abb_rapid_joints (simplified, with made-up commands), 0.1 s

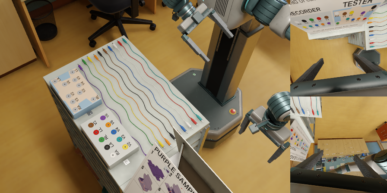R joints 125 9 -112 124 -1 5 -51, 337 232 357, -25 81 -52, -96 -13 27, 128. L joints 124 86 -114 106 95 -99 20, 453 587 230, 0 0 -100, 0 -100 0, 128. Torso joints 741. Base. Camera 1055 734 1241, -33 -45 -83, -81 59 0
T_ROB_R: MoveAbsJ [124.6,9.5,-111.7,123.9,-0.9,5.3,-50.7], v10, fine, tool0;
T_ROB_R: g_MoveTo 128.0;
T_ROB_L: MoveAbsJ [123.7,86.2,-114.0,105.9,94.7,-98.7,19.6], v10, fine, tool0;
T_ROB_L: g_MoveTo 128.0;
Set_torso [740.7];
Set_base [0.0,0.0,0.0];

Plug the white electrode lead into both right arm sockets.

T_ROB_R: MoveAbsJ [122.8,9.8,-114.9,125.3,11.8,-11.5,-42.3], v300, fine, tool0;
T_ROB_L: MoveAbsJ [123.8,86.2,-113.9,105.8,94.7,-98.8,19.6], v10, fine, tool0;
Set_torso [739.9];
Set_base [-0.1,-0.1,0.0];
